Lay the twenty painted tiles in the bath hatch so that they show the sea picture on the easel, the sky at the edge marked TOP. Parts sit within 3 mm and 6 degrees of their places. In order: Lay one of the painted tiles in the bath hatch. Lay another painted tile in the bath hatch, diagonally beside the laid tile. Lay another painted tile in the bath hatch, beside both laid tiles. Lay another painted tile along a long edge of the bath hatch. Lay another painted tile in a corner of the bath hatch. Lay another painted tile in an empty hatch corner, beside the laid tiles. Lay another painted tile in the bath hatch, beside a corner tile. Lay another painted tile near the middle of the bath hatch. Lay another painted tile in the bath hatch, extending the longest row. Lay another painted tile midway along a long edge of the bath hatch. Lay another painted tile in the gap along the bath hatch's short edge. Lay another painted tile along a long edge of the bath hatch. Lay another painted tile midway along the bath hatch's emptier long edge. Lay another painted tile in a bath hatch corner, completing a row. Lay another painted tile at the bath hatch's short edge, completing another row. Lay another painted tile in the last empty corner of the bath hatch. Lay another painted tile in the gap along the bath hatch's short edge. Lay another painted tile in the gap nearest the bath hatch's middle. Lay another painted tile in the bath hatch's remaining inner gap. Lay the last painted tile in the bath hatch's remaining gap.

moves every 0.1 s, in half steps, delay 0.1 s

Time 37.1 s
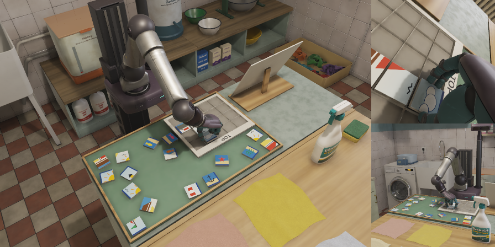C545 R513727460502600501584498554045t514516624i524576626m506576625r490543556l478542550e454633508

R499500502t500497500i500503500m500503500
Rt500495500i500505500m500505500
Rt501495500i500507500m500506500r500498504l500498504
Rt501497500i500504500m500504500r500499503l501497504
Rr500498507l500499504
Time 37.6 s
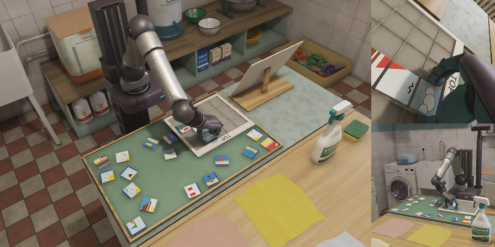C545 R513728460502600501584498554055t514511625i524581626m507582626r490542556l478542551e454633508

R497496500r500499504l501500502
R497488500l500500502
R497478500r500500502
R498468493r500500502l500500502
R497462480500502500500r500500502e505500504
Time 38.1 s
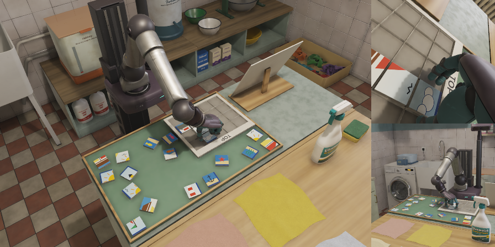C545 R513726460502600501584498554058t514510625i524583626m507583626r490540563l478540556e453632509

R498462450500504500500r500500502l501500502
R498468420500506500500r500500502
R497478385500510500500
R497486359500512500500l500500501
R496498344500512500500
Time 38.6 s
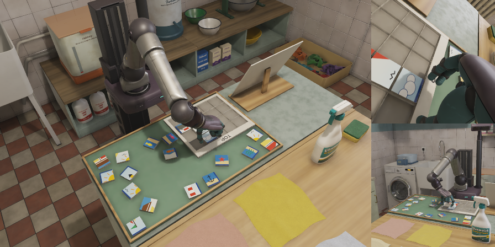C545 R513719445502600501587498550058t514510625i524583626m507583626r490540566l479540558e456639500

R496510341500512500500
R495522355498512499500l500499501
R496530376498510499500
R497530412498508499500
R496528442
